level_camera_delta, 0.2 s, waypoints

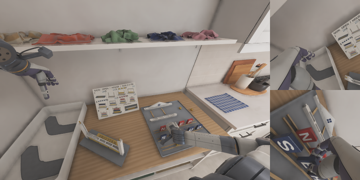R 295 675 386, 46 88 13, -26 0 97, 8, tips 15 37 124, 24 59 125, 6 59 125, -10 40 61, -21 40 55. L -386 234 342, 0 100 0, 37 0 -93, 96, tips 15 12 123, 21 -106 124, 4 -106 125, -13 -107 122, -28 -104 102. Base. Head -22 35. Camera 744, 0 57 82, 100 0 0

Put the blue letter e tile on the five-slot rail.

R473459503500485500492t502511496i499495498m499494497r500500498l501500499 L500500500 B500500500
